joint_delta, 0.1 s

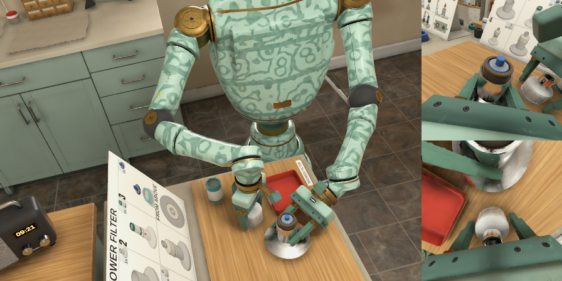R joints 60 34 -67 90 98 -112 -144, 491 -189 34, 0 -1 -100, 78 -63 0, 76. L joints 46 -1 -46 55 93 -39 128, 588 -122 57, 38 -85 -36, -92 -40 0, 54. Torso joints 369. Base. Camera 1180 -287 947, -75 2 -67, 15 98 -14

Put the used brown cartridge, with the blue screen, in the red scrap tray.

R510505499510516488512500 L498500501502500502496490 B500500500
